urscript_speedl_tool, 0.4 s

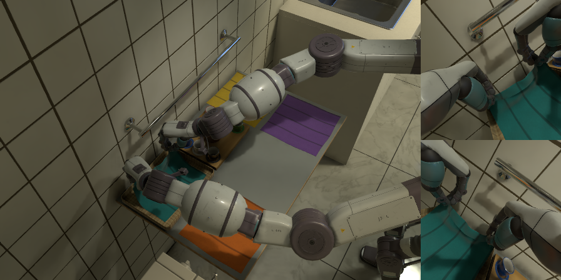R -176 1164 907, -29 95 10, -89 -30 33, 0, tips 21 51 152, 30 69 154, 6 68 153. L -275 1164 767, -20 96 21, 65 29 -70, 0, tips 22 -51 151, 29 -70 153, 6 -70 153. Base. Camera 1278, -2 78 63, 100 2 0

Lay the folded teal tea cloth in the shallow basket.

speedl(in_tool([-0.004, -0.002, 0.061, -0.04, -0.01, 0.00]), a=5) # right
rq_move(255) # right
set_thumb([0.000, 0.000, 0.000]) # right
set_index([0.000, 0.000, 0.000]) # right
set_middle([0.000, 0.000, 0.000]) # right
speedl(in_tool([-0.003, 0.002, 0.060, 0.03, 0.00, 0.00]), a=5) # left
rq_move(255) # left
set_thumb([0.000, 0.000, 0.000]) # left
set_index([0.000, 0.000, 0.000]) # left
set_middle([0.000, 0.000, 0.000]) # left
set_base([0.000, 0.000, 0.000])
